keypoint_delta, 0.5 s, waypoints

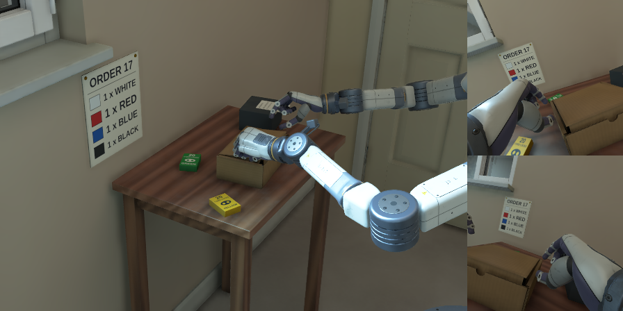R 145 821 1725, -72 66 -22, -69 -65 33, 15, tips 15 25 124, 15 68 125, 7 43 74, -10 40 66, -22 39 60. L 48 814 1510, -28 77 57, 78 53 -33, 16, tips 15 -25 125, 15 -68 125, 7 -44 75, -10 -40 67, -22 -39 60. Base. Camera 927, 1 48 88, 100 -2 0

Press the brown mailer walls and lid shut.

R498506497503504497497498500t500500500i500500500r500500500l501500500 L503516506504502499497497502t500500500i500501500m500500500r500500500l500500500
